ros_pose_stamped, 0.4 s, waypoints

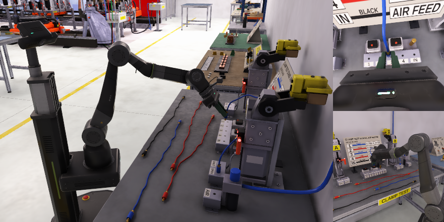R 691 -157 985, 61 -29 -74, -42 -91 0, 14. Base. Camera 249 -1301 1548, 13 90 -42, 99 -14 -1
pose: {position: {x: 0.6914, y: -0.1570, z: 0.9849}, orientation: {x: 0.911, y: -0.202, z: 0.350, w: 0.079}}
gripper: {position: 0.0142}
base: {forward: 0.0000, left: 0.0000, turn_left: 0.000}

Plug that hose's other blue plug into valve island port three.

pose: {position: {x: 0.6939, y: -0.1675, z: 0.9469}, orientation: {x: 0.906, y: -0.186, z: 0.373, w: 0.074}}
gripper: {position: 0.0000}
base: {forward: 0.0002, left: -0.0001, turn_left: 0.000}
